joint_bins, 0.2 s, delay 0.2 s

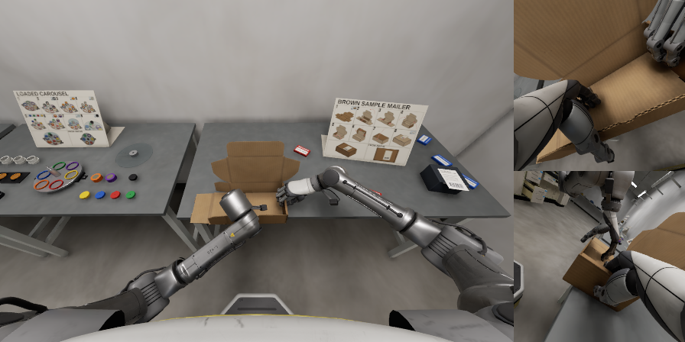R joints 26 43 -42 103 88 -56 -55, 522 -131 37, 0 24 -97, 2 97 24, 4, tips 20 55 130, 25 75 134, 7 76 134, -12 77 131. L joints 12 12 -50 110 -8 -95 62, 476 59 27, -16 -2 -99, -97 -16 16, 92, tips 10 4 134, 25 -104 135, 6 -104 135, -11 -107 132. Torso joints 828. Base. Head 0 50. Camera 127 -1 722, 64 0 -77, 0 -100 0

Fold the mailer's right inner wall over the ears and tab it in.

131 126 123 127 121 124 135 0 127 129 128 128 128 128 128 128 128 128 128 128 128 128 128 128 128 128 128 244 128 128 128 128 127 128 129 127 128 128 128 128 128 128 128 128 128 128
